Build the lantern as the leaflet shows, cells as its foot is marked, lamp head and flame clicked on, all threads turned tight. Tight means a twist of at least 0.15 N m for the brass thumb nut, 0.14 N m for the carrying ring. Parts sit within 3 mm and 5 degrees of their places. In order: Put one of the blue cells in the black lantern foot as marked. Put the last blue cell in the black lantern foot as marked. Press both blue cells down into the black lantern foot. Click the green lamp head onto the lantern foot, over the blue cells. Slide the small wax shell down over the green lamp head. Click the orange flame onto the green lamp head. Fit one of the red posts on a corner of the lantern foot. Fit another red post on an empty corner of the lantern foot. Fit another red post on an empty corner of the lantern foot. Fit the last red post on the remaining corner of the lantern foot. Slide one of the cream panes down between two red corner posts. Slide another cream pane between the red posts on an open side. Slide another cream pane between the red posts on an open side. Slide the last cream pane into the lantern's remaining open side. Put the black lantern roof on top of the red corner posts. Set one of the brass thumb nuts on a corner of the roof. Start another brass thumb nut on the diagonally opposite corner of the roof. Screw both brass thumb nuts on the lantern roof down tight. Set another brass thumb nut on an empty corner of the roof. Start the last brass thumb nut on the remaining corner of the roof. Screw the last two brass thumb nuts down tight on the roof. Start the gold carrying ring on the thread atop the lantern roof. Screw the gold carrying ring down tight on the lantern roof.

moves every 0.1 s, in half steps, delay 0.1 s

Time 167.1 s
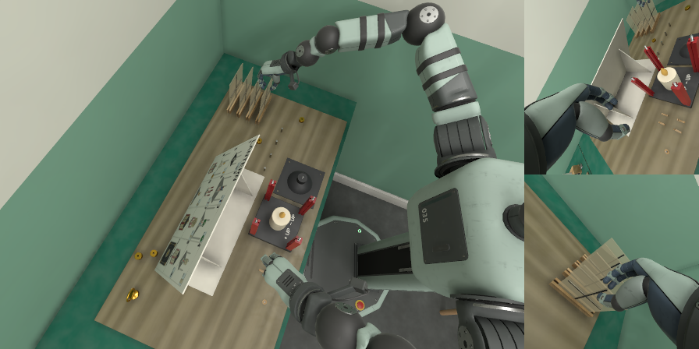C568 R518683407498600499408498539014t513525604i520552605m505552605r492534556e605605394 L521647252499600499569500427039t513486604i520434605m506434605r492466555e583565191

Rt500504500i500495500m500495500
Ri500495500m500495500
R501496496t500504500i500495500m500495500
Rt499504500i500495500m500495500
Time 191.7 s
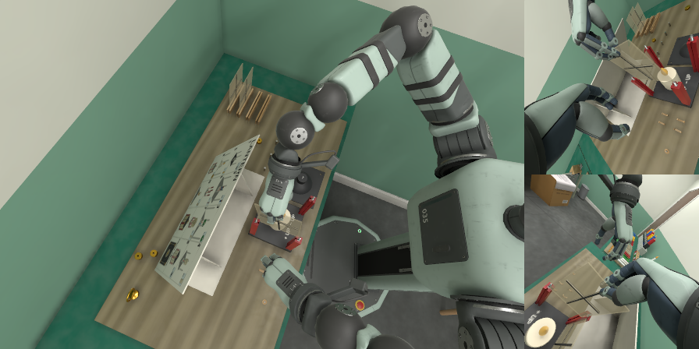C568 R520642284507599487460491409000t514533604i520542605m505542605r492537546e575585360 L521647252499600499569500427039t513486604i520434605m506434605r492466555e583565191

hold
hold
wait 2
R504498501500500502500
R504492501
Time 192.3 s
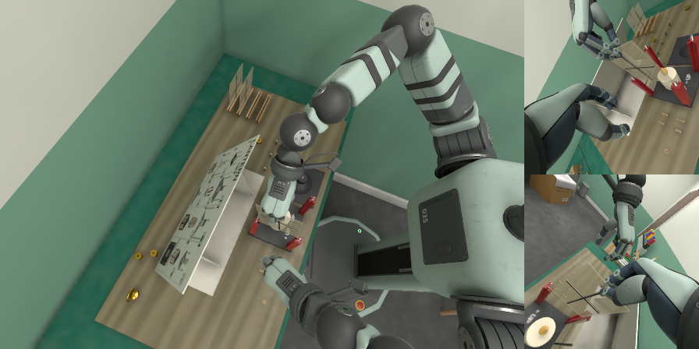C568 R520642283507599488460491409000t514533604i520542605m505542605r492537546e576585360 L521647252499600499569500427039t513486604i520434605m506434605r492466555e583565191

R502484500
R502474500
R502468498
R498466498498498498500
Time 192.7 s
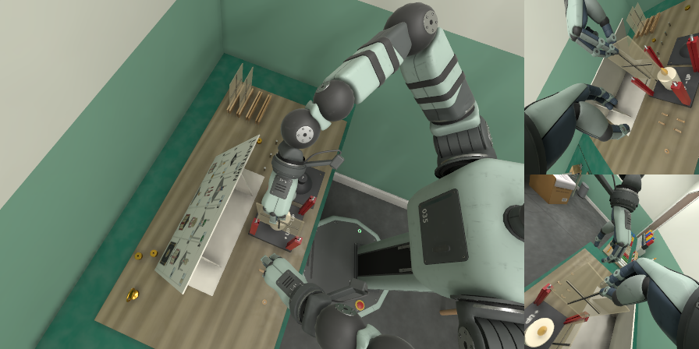C568 R520638283506599487460491409000t514533604i520542605m505542605r492537546e577583360 L521647252499600499569500427039t513486604i520434605m506434605r492466555e583565191

R495470495497498497500
R493480494497498497500
R495490495497498497500
R498496498
